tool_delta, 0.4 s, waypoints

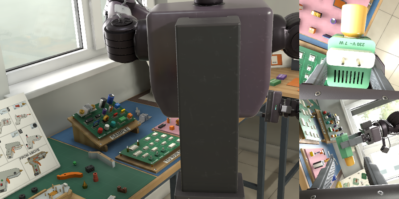R 319 565 1391, -93 -6 35, 14 -97 21, 52. L 143 574 1459, 0 100 0, 93 0 -36, 66. Base. Camera 1478, -2 36 93, 100 6 0

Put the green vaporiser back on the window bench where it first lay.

R501500501 L475468500499500454490 B500500500
